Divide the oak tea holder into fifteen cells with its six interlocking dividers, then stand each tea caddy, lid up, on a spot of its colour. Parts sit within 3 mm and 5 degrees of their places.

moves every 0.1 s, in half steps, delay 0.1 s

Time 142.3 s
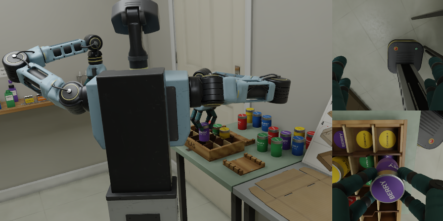C518 R532629586499600501411500454027t518478630i519521631m481521631r481478631e596581544 L421587593500600500600500495112t519566631i519434631m481434631r481566631e358546553

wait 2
R498520499
R498540499502500501500
R499558497
R499558497
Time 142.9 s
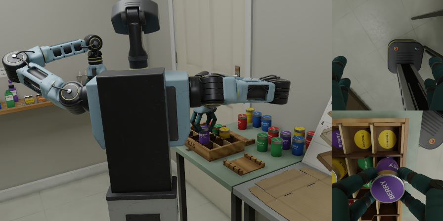C518 R532634586499600501411500454027t518478630i519521631m481521631r481478631e596582544 L421587593500600500600500495112t519566631i519434631m481434631r481566631e358546553

R499548497
R501532498t500505499i501491498m501491498r501509497
R501516498t500502499i500497499m500497499r500503499
R501506498t500499500i500501500m500501500r500499500
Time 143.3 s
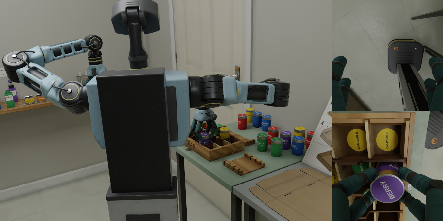C518 R532642586499600502411500454027t519478630i519522631m481522631r481478631e596585543 L421587593500600500600500495112t519566631i519434631m481434631r481566631e358546553

R499498497t500497500i500503500m500503500r500497500
R501494498t500495500i500505500m500505500r500495500
R501484498t500493500i500507500m500507500r500493500
R501476498t500495501m500506500
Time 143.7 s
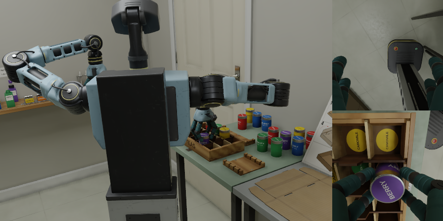C518 R532641586499600502411500454035t519474630i519525631m481525631r481474631e596585543 L421587593500600500600500495112t519566631i519434631m481434631r481566631e358546553

R499480497
R499488497r500499500
hold
hold
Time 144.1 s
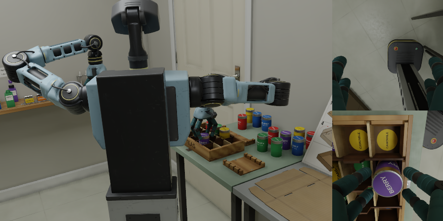C518 R532639586499600502411500454044t519470631i519530631m481530631r481470631e596584543 L421587593500600500600500495112t519566631i519434631m481434631r481566631e358546553

hold
R505478498
R516460497500502500500
R550458496500516500500
R586472492500530500500
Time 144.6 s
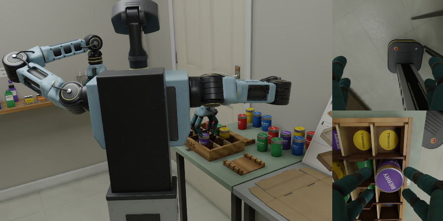C518 R533635586499600502411500454044t519470631i519530631m481530631r481470631e596583542 L421587593500600500600500495112t519566631i519434631m481434631r481566631e358546553

R613486491500542500500
R625492488500546500500
R627494489500548500500
R626496491498548499500
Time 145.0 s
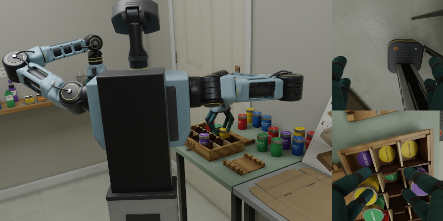C518 R552632585499600502403499477044t519470631i519530631m481530631r481470631e601575527 L422587593500600500600500495112t519566631i519434631m481434631r481566631e358546553

R626496491498548499500
R626498491498548499500e496474437
R624498490501548498500e493480447
R624498490501548498500
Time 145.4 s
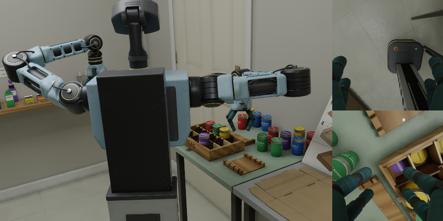C518 R571632584499600501400499502044t519470631i519530631m481530631r481470631e601567513 L421587593500600500600500495112t519566631i519434631m481434631r481566631e358546553

R624498490501546498500
R624498490498546499500
R624500490498546499500
R624500490501548498500
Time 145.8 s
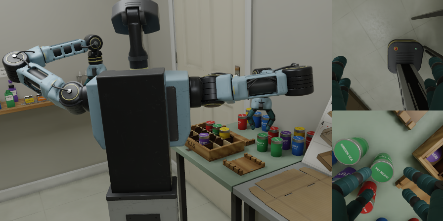C518 R596631582499600501406498533044t519470631i519530631m481530631r481470631e600564506 L422587593500600500600500495112t519566631i519434631m481434631r481566631e358546553

R624502490501548498500
R624502490501548498500
R624504490499548497500
R622504492499548497500
